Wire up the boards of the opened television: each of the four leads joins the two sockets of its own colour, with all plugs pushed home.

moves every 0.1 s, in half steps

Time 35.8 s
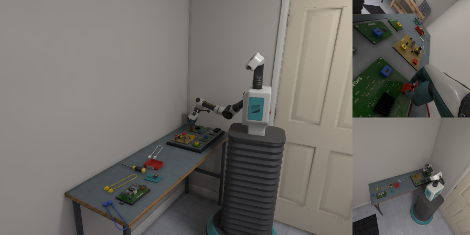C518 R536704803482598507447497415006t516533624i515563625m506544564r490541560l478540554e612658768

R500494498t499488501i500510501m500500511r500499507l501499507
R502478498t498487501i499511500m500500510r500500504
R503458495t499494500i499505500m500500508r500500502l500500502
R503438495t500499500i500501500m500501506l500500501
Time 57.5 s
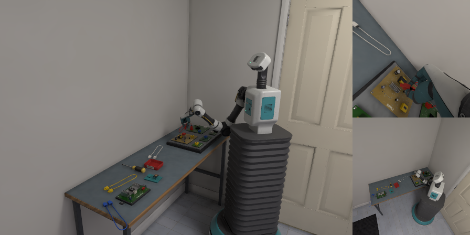C518 R519681743509598518409501542001t515536624i516558625m507545562r490543556l478541551e599682730

R497516542536516498500t501509497i502491497
R499518539536516498500t501511496i502489496
R498518537536514496500t501513496i502487496
R498520537538514495500t501508498i501492498
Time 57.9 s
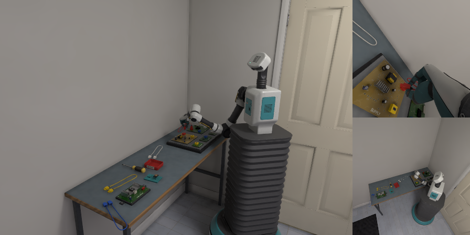C518 R519685752514591540414491551000t515536624i516558625m507545562r490543556l478541551e600684725

R498524535538512495500
R499528531537510494500i501491497
R498532527537506492500
R499536523535504492500
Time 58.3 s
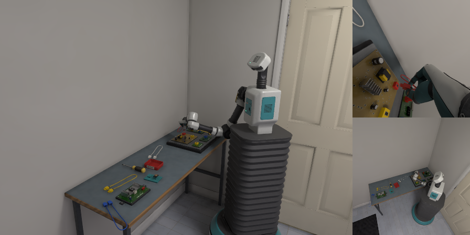C518 R518690760522576561417481553001t515536624i516558626m507545562r490543556l478541551e602684723

R501540512529502493500
R501538506521502495500
R500524502
hold
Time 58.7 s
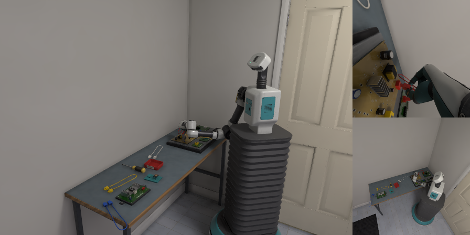C518 R518698763526565572417476551001t515536624i516558626m507545562r490543556l478541551e604685721

hold
hold
hold
hold
